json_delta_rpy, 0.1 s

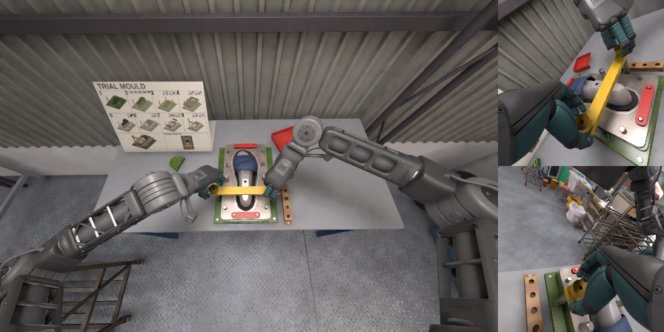R 411 -97 135, 0 -1 -100, -74 68 0, 45, tips 14 17 125, 23 76 125, 6 76 125, -10 40 66. L 410 120 134, 0 0 -100, -81 59 0, 43, tips 15 -17 125, 24 -75 126, 7 -76 125, -10 -40 66. Base. Head 0 63. Camera 223 0 673, 45 0 -89, 0 -100 0

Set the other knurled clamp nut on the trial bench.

{"right": {"grip": 0.37, "index": {"index_x": 0.0, "index_y": -0.4, "index_z": -1.0}, "middle": {"middle_x": 0.0, "middle_y": -0.5, "middle_z": -1.0}}, "left": {"grip": 0.35, "middle": {"middle_x": 0.0, "middle_y": -0.5, "middle_z": -1.0}}}
